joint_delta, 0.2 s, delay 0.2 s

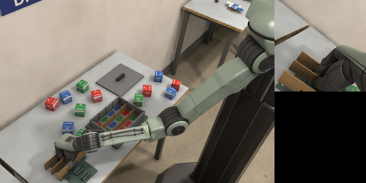R joints 22 36 54 -36 -65 60, 701 -362 46, 2 -9 -100, 27 -96 9, 0, tips 19 46 149, 31 64 151, 8 65 150, -13 48 79. Torso joints 699. Base. Camera 987 362 1189, -50 -53 -69, -78 62 9

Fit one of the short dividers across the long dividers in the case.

R508481595532452427500t502517494i498491496m499495497r500500494
